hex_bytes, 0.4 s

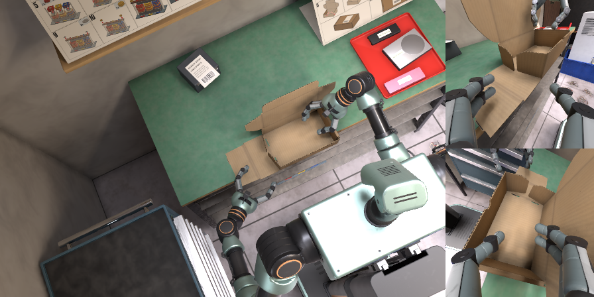R 103 1642 555, -59 76 -27, -66 -26 71, 50, tips 0 -34 146, 12 33 147, -12 33 147. L -96 1704 386, 42 33 85, 87 14 -48, 92, tips 0 60 146, 12 -50 147, -12 -49 147. Base. Camera 2571, -12 95 28, 99 13 0

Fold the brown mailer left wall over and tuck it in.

6E27BFB0D7EB872AD19A38008008008008008008008008007029F47F4B228617F36E280076C7FA80081D80080081B800800800800
